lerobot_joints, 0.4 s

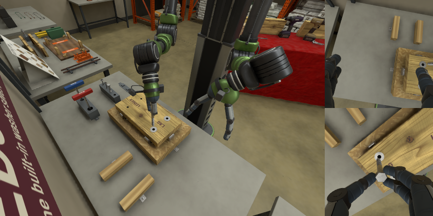R joints -31 22 84 19 -70 152, 560 108 1056, 0 0 -100, -52 -86 0, 10, tips 0 -12 145, 12 16 146, -12 14 146. L joints 28 1 121 50 -107 79, 509 329 1132, 47 4 -88, 9 -100 0, 126, tips 0 75 145, 12 -73 147, -12 -74 147. Torso joints 812. Base. Camera 834 429 1525, -49 -47 -73, -71 71 2
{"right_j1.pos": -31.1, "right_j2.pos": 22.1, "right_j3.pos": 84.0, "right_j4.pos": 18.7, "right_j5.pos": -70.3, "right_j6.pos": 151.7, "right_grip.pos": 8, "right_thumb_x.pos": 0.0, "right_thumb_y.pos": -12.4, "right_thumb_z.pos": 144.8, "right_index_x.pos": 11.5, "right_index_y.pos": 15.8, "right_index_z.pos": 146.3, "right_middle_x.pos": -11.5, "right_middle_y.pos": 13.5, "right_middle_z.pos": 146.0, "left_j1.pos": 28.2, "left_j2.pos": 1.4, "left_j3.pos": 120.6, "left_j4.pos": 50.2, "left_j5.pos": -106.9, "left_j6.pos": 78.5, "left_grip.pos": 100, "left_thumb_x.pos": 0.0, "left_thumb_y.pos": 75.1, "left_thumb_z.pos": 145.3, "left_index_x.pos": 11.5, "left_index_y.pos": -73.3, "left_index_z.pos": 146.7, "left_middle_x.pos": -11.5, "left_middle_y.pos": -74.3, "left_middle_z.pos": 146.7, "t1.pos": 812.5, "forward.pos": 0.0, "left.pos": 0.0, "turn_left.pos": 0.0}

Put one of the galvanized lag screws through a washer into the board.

{"right_j1.pos": -31.0, "right_j2.pos": 21.1, "right_j3.pos": 77.5, "right_j4.pos": 21.4, "right_j5.pos": -64.4, "right_j6.pos": 146.2, "right_grip.pos": 0, "right_thumb_x.pos": 0.0, "right_thumb_y.pos": 1.0, "right_thumb_z.pos": 139.3, "right_index_x.pos": 11.5, "right_index_y.pos": 1.5, "right_index_z.pos": 140.5, "right_middle_x.pos": -11.5, "right_middle_y.pos": 3.4, "right_middle_z.pos": 141.6, "left_j1.pos": 28.2, "left_j2.pos": 1.4, "left_j3.pos": 120.6, "left_j4.pos": 50.2, "left_j5.pos": -106.9, "left_j6.pos": 78.5, "left_grip.pos": 100, "left_thumb_x.pos": 0.0, "left_thumb_y.pos": 75.5, "left_thumb_z.pos": 145.2, "left_index_x.pos": 11.5, "left_index_y.pos": -73.7, "left_index_z.pos": 146.2, "left_middle_x.pos": -11.5, "left_middle_y.pos": -74.2, "left_middle_z.pos": 146.8, "t1.pos": 812.5, "forward.pos": 0.0, "left.pos": 0.0, "turn_left.pos": 0.0}
